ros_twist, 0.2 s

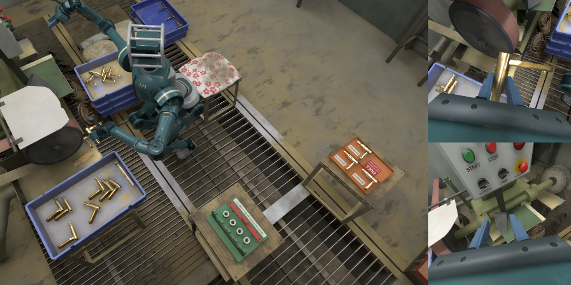R 355 -564 1068, 79 -32 -52, -37 -93 0, 44. L 495 66 771, 43 -54 -72, -90 -26 -34, 27. Base. Camera 460 1141 2259, -30 -37 -88, -80 60 2

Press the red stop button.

right_twist: {linear: {x: 0.000, y: 0.000, z: 0.000}, angular: {x: 0.00, y: 0.00, z: 0.00}}
right_gripper: {position: 0.044}
left_twist: {linear: {x: 0.000, y: 0.000, z: 0.000}, angular: {x: 0.00, y: 0.00, z: 0.00}}
left_gripper: {position: 0.000}
cmd_vel: {linear: {x: 0.000, y: 0.000}, angular: {z: 0.00}}
